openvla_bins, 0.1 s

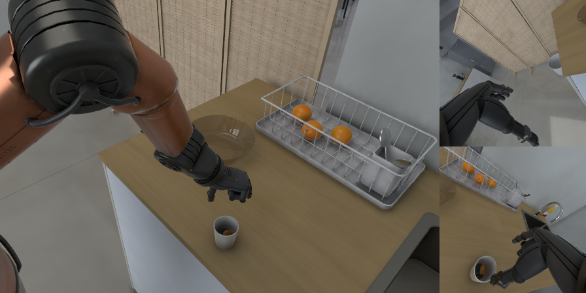R 23 109 754, -6 66 75, 99 -6 14, 48, tips 13 -2 104, 13 81 105, 5 36 62, -8 34 55. L -544 -118 793, -5 76 65, -2 65 -76, 81, tips 13 10 103, 18 -89 104, 3 -89 105, -11 -90 102. Camera 741, 5 -76 -65

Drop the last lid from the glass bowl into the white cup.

129 123 123 128 128 128 153 128 128 128 128 128 128 128 128 128 128 128 128 128 128 128 128 128 128 255 128 128 128 128 128 128 128 128 128 128 128 128
